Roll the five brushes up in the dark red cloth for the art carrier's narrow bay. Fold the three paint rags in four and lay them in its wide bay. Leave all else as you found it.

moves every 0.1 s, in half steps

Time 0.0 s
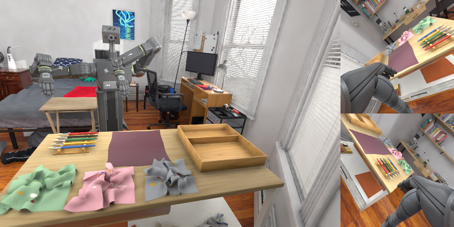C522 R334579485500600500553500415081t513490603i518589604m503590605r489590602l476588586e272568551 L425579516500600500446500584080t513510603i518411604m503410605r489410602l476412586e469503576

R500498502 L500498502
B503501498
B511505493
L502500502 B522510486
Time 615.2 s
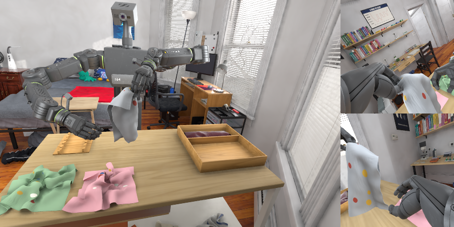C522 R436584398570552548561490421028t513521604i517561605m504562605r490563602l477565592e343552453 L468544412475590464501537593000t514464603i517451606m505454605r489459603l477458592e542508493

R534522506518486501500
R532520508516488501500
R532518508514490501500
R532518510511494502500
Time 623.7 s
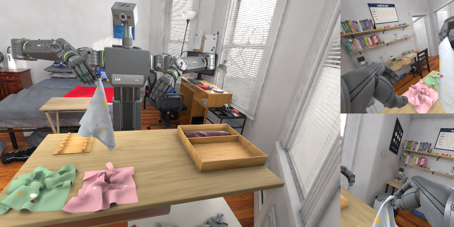C522 R433535405562577486536456417000t514535605i518541605m503538604r489538602l476540592e329519461 L488550419451582470499534594040t512487604i517434605m503434605r489433603l477432592e556518513

R527470511493506503500 L538544517505506526500
R531472513493504503500 L534552518507506525500
R535472512493506503500 L532560518507506527500e510522522
R539474513493506503500 L532564517509506527500e510544519
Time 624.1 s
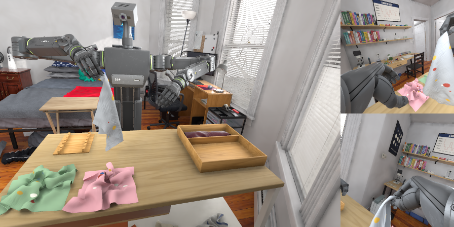C522 R438530406560578481534454418000t514535605i518541605m503538604r489538602l476540592e333517458 L494558421439575475498530595040t512487604i517434605m503434605r489433603l477432592e558521518

R541476515493506503500 L529568515509506527500e509568517
R544476516494506503500 L527568515509504527500
R546476516494504503500 L523566516507504525500
R543478514494504503500 L521562516506504523500
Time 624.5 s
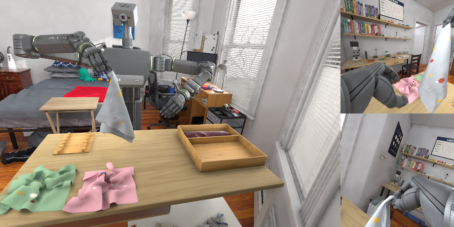C522 R445526408558578477532452419000t514535605i518541605m503538604r489538602l476540592e339515454 L498569424427566480496525597040t512487604i517434605m503434605r489433603l477432592e560533521

R539482513494504503500 L519554515506504521500
R533484512 L515548514505502517500
R524488510496504501500e528482487 L510536510503502514500
R516492507e521482492 L505526507502502510500
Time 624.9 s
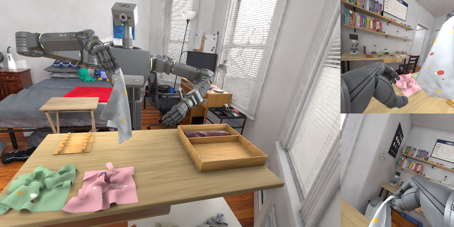C522 R451524410556578474532450419000t514535605i518541605m503538604r489538602l476540592e344512450 L501577425420558483495521598040t512487604i517434605m503434605r489433603l477432592e559544525

R509494506e513492494
R503498504e507498497
R498498502500500500500e504502497
hold
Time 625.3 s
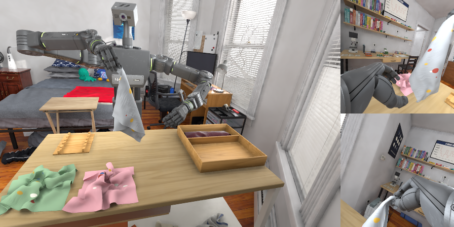C522 R453523410556578473531450419000t514535605i518541605m503538604r489538602l476540592e346511450 L501579426419556484495521598040t512487604i517434605m503434605r489433603l477432592e559546525

hold
hold
hold
hold
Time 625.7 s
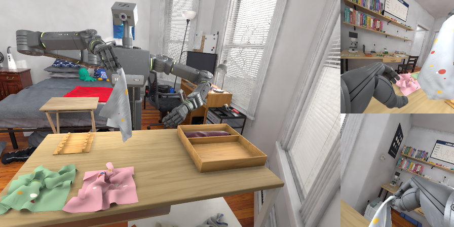C522 R453523410556578473531450419000t514535605i518541605m503538604r489538602l476540592e346511450 L501579426419556484495521598040t512487604i517434605m503434605r489433603l477432592e559546525

R496500503i496476486 L496500501
hold
hold
L496498501
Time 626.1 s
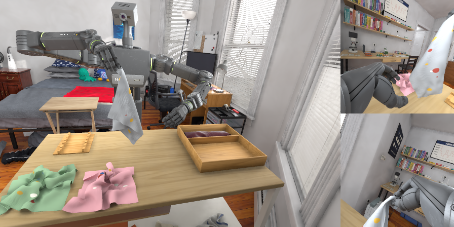C522 R452523410556578473531450419000t513535605i518541605m503538604r489538602l476540592e345511450 L501579426419556484495521598040t512487604i517434605m503434605r489433603l477432592e559546525

hold
hold
hold
hold
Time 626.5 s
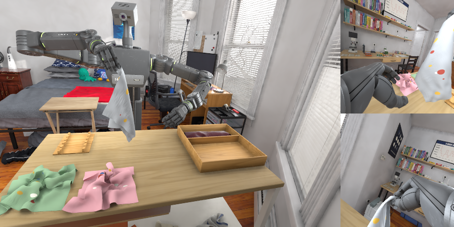C522 R452523410556578473531450419000t513535605i518541605m503538604r489538602l476540592e345511450 L501579426419556484495521598040t512487604i517434605m503434605r489433603l477432592e559546525

hold
hold
hold
hold
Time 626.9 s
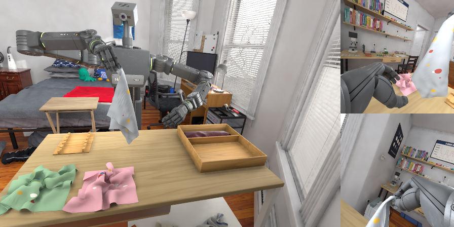C522 R452523410556578473531450419000t513535605i518541605m503538604r489538602l476540592e345511450 L501579426419556484495521598040t512487604i517434605m503434605r489433603l477432592e559546525

hold
hold
hold
hold
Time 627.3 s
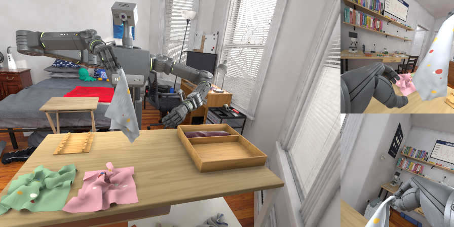C522 R452523410556578473531450419000t513535605i518541605m503538604r489538602l476540592e345511450 L501579426419556484495521598040t512487604i517434605m503434605r489433603l477432592e559546525

hold
hold
hold
hold
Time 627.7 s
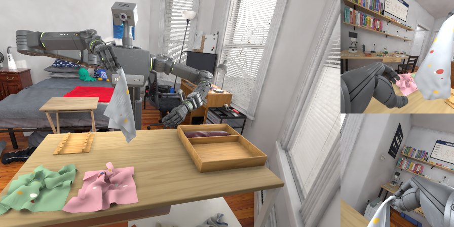C522 R452523410556578473531450419000t513535605i518541605m503538604r489538602l476540592e345511450 L501579426419556484495521598040t512487604i517434605m503434605r489433603l477432592e559546525

hold
hold
hold
hold
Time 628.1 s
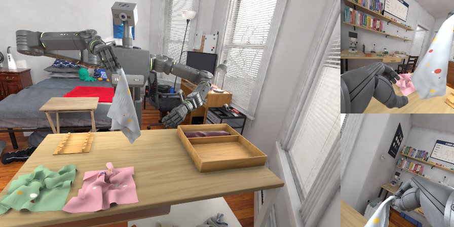C522 R452523410556578473531450419000t513535605i518541605m503538604r489538602l476540592e345511450 L501579426419556484495521598040t512487604i517434605m503434605r489433603l477432592e559546525

hold
hold
hold
hold
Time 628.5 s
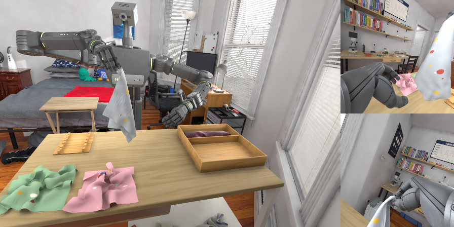C522 R452523410556578473531450419000t513535605i518541605m503538604r489538602l476540592e345511450 L501579426419556484495521598040t512487604i517434605m503434605r489433603l477432592e559546525

hold
hold
hold
hold
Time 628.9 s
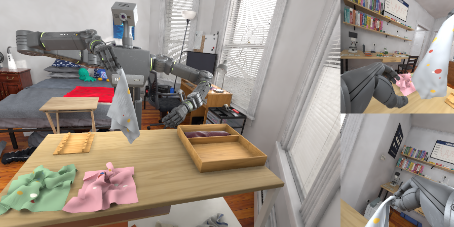C522 R452523410556578473531450419000t513535605i518541605m503538604r489538602l476540592e345511450 L501579426419556484495521598040t512487604i517434605m503434605r489433603l477432592e559546525

hold
hold
hold
hold
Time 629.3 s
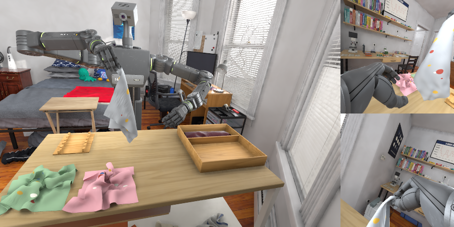C522 R452523410556578473531450419000t513535605i518541605m503538604r489538602l476540592e345511450 L501579426419556484495521598040t512487604i517434605m503434605r489433603l477432592e559546525

hold
hold
hold
hold
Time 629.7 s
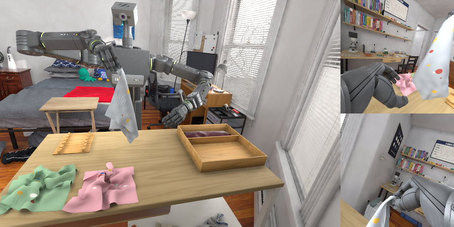C522 R452523410556578473531450419000t513535605i518541605m503538604r489538602l476540592e345511450 L501579426419556484495521598040t512487604i517434605m503434605r489433603l477432592e559546525

hold
hold
hold
hold
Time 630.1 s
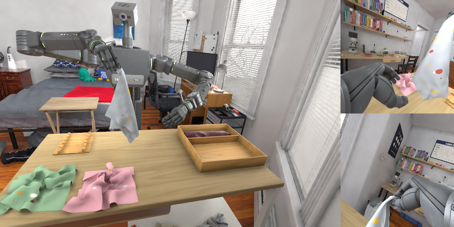C522 R452523410556578473531450419000t513535605i518541605m503538604r489538602l476540592e345511450 L501579426419556484495521598040t512487604i517434605m503434605r489433603l477432592e559546525

hold
hold
hold
hold
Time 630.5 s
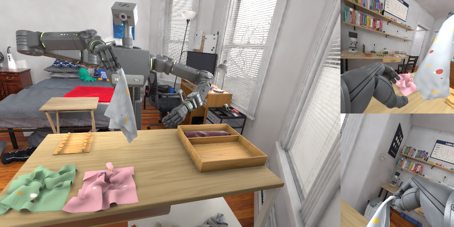C522 R452523410556578473531450419000t513535605i518541605m503538604r489538602l476540592e345511450 L501579426419556484495521598040t512487604i517434605m503434605r489433603l477432592e559546525

hold
hold
hold
hold
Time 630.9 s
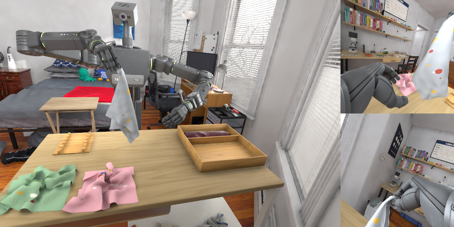C522 R452523410556578473531450419000t513535605i518541605m503538604r489538602l476540592e345511450 L501579426419556484495521598040t512487604i517434605m503434605r489433603l477432592e559546525

hold
hold
hold
hold
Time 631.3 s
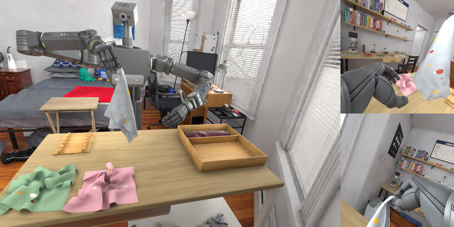C522 R452523410556578473531450419000t513535605i518541605m503538604r489538602l476540592e345511450 L501579426419556484495521598040t512487604i517434605m503434605r489433603l477432592e559546525

hold
hold
hold
hold
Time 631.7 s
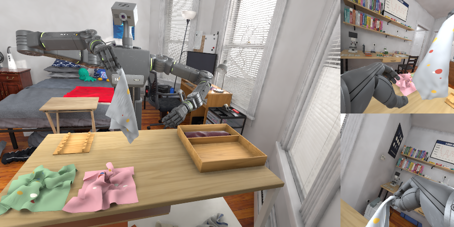C522 R452523410556578473531450419000t513535605i518541605m503538604r489538602l476540592e345511450 L501579426419556484495521598040t512487604i517434605m503434605r489433603l477432592e559546525

hold
hold
hold
hold
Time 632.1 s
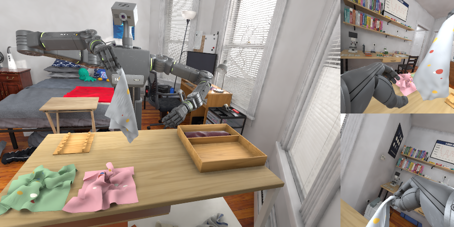C522 R452523410556578473531450419000t513535605i518541605m503538604r489538602l476540592e345511450 L501579426419556484495521598040t512487604i517434605m503434605r489433603l477432592e559546525

hold
hold
hold
hold
hold
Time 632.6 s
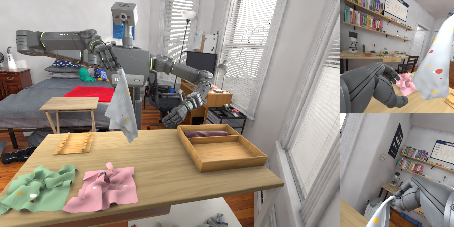C522 R452523410556578473531450419000t513535605i518541605m503538604r489538602l476540592e345511450 L501579426419556484495521598040t512487604i517434605m503434605r489433603l477432592e559546525

hold
hold
hold
hold
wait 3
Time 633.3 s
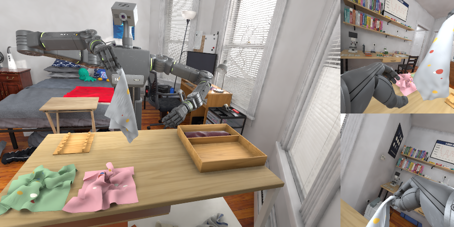C522 R452523410556578473531450419000t513535605i518541605m503538604r489538602l476540592e345511450 L501579426419556484495521598040t512487604i517434605m503434605r489433603l477432592e559546525

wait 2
R498498502500498500500 L500498500500502498500
R497498505500494502500 L500498500499504494500
R497498507498488502500 L500498498498510490500
R496498509499482504500 L497498496497516486500
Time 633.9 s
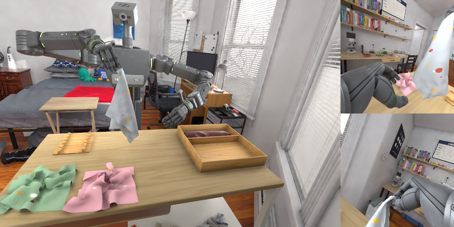C522 R452523411556579475535450421000t513535605i518541605m503538604r489538602l476540592e345511450 L501579425420559487499521598040t512487604i517434605m503434605r489433603l477432592e558546524

R494498511497474505500 L499496492495522483500
R494498511497468505500 L499496492492526479500
R492498514497464505500 L498496490492530477500
R493498516495460505500 L496496491489534476500
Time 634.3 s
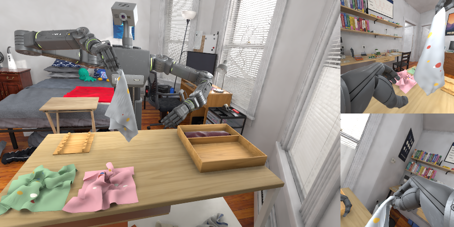C522 R451523413557581484550451429000t513536604i518541605m503538604r489538602l476540592e342511452 L501579424426567496516524596040t512487604i517434605m503434605r489433603l477432592e557546520

R493498518495458507500 L496496491487536476500
R495498517493456505500 L496496491485536474500
R495498517493458505500 L497496493483536477500
R495496517493458503500 L495496493484534479500
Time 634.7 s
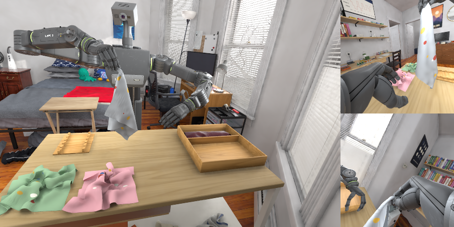C522 R451523416557582495567450445000t513537604i518542605m503538604r489538602l476540592e340511453 L501579423436577504539528588040t512487604i517434605m503434605r489433603l477432592e555546513

R495496515493460503500 L495496493482532481500
R495498515493460503500 L493496495483532483500
R497498515493462503500 L493498495483530485500e486496466
R497498517493462503500e514526485 L491498496483530487500
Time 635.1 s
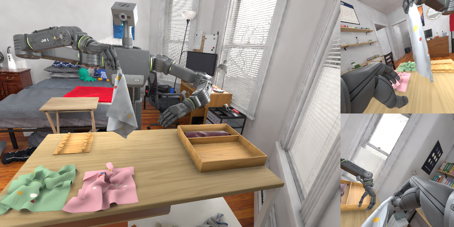C522 R450523418555583504578450463000t512537604i518542605m503538604r489538602l476540592e340515452 L500579421445583507557531576040t512487604i517434605m503434605r489433603l477432592e553546508

R497498515493462503500 L487498496484530489500
R497498515491460504500t507537474 L483498495482532489500
R497498515490458502500 L479500496480534491500
R497500517490456502500 L477500494480534491500
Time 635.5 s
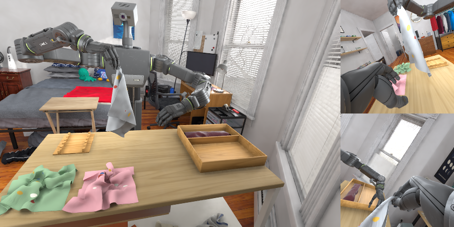C522 R449523420552585512585450483000t512538604i518541605m503538604r489538602l476540592e343519450 L498579420451587508571535561040t512487604i517434605m503434605r489433603l477432592e550546503

R497498517490456500500 L475500495480534493500
R497498515490458500500 L474500493479532494500
R497498515489460498500 L474500493479532496500
R497498515489462498500 L473502495481530497500
